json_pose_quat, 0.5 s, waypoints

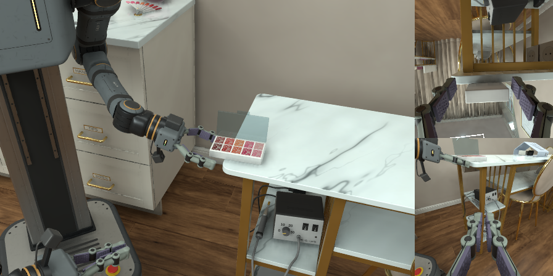R 493 84 252, -20 96 -20, 98 20 2, 5. L 331 380 292, 59 75 -32, -79 62 1, 88. Camera 1045 -8 881, -74 38 -56, 45 89 1
{"right": {"position": [0.493, 0.084, 0.252], "rotation": [0.488, -0.484, -0.603, -0.405], "gripper": 0.005}, "left": {"position": [0.331, 0.380, 0.292], "rotation": [0.525, -0.352, 0.731, 0.258], "gripper": 0.088}}

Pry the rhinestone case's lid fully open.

{"right": {"position": [0.453, 0.071, 0.192], "rotation": [0.596, -0.668, -0.389, -0.219], "gripper": 0.020}, "left": {"position": [0.301, 0.357, 0.302], "rotation": [0.517, -0.313, 0.769, 0.209], "gripper": 0.048}}
